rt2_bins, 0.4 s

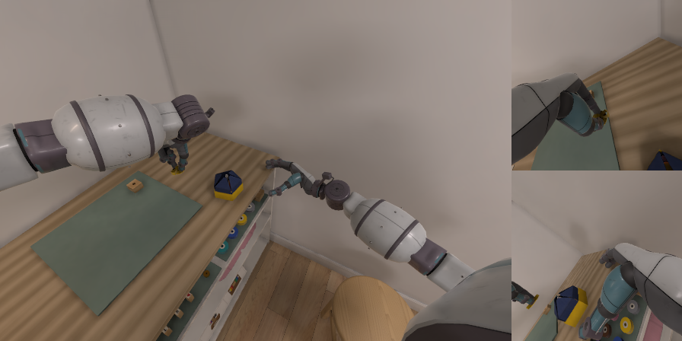R 685 -316 873, 37 91 -18, 92 -39 -6, 119, tips 21 -24 146, 30 141 147, 6 140 149. L 788 -6 965, 0 1 -100, -70 -71 -1, 2, tips 21 -42 153, 24 -73 155, 9 -56 79. Base. Head -24 44. Camera 182 -33 1464, 66 -29 -69, -41 -91 0

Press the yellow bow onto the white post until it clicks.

0 128 128 128 128 128 128 0 128 128 128 128 128 128 128 128 128 101 50 128 127 129 102 255 128 128 128 128 128 128 128 128 128 128 128 128 128 128
